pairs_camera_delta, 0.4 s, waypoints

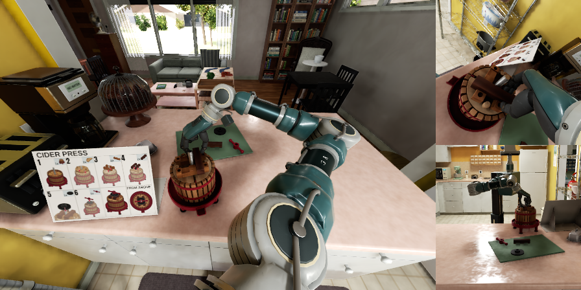R -80 24 540, -1 77 64, -97 15 -20, 25, tips 15 26 124, 24 66 126, 7 67 125, -10 43 56, -22 42 51. Base. Head -61 41. Camera 590, 0 -75 -66

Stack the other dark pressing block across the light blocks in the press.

position x=-1 y=-27 z=-23 grip=+1 thumb thumb_x=+0 thumb_y=+0 thumb_z=+0 index index_x=+0 index_y=+2 index_z=+0 middle middle_x=+0 middle_y=+0 middle_z=+0 ring ring_x=+0 ring_y=-2 ring_z=+4 little little_x=+1 little_y=-2 little_z=+6 | base forward=+1 left=+0 turn_left=+0.0
